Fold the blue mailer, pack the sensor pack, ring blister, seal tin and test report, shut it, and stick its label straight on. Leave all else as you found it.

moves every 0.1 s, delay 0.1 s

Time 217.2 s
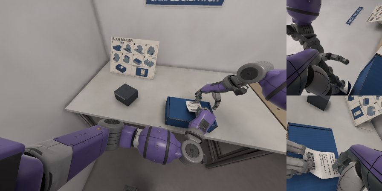C547 R580599328516597482439524576064t515507625i521586625m504586625r488587622e615541251 L569600316524550583438574473000t514459624i523453624m507452626r490456555e468590287 E512547

R492514500
R496513500 L500500501i499505498m499507495
R498513500
R500510500m500501500
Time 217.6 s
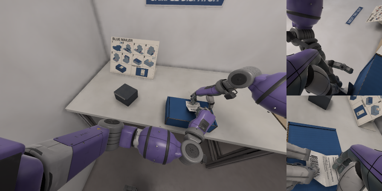C547 R577605329516597482439524576063t515507625i521586625m504585625r488587622e614543253 L569600317524550583438574473000t514459624i523454624m507452626r490456555e468590287 E512547

R501507498e501499500 Lt505482493m498509495
R502502496m500504501 L500500500t505480492i498505498m498510494
R501496494i500504500 L500500501t505479491i497506498m499511494
R499494490m500503501 Li497507497m500510494
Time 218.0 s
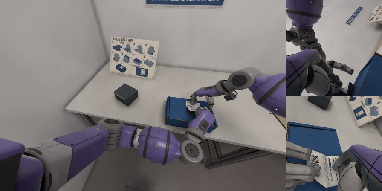C547 R577604328516597483439523576064t515507625i521586625m504586625r488587622e615543252 L569600316524550583438574473000t514458624i524453625m505451626r490456555e467590287 E512547

R498494489i500501500 L500500501t506479491i497508496m501510495
R498500490i500499500m500499500 L500501501i497511495m503507497
R499507494 L501501501t504481492m501508496
R500513497 L501501501m499510494
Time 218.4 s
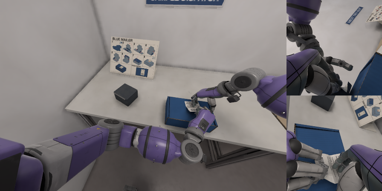C547 R576603324516597482440524576065t515507625i521587625m504587626r488587622e616542250 L569600317525550583438574473000t516457624i525451625m506452626r490456555e467590287 E512547

R501517497 L500501502t502485494i496508497m498508495
R501516496 Lt500495498i498503499m499503498
R502515495i501501501 Lt499500500i500499500m499500500
R502514496497500498500 Lt500501500i501497501m501499500
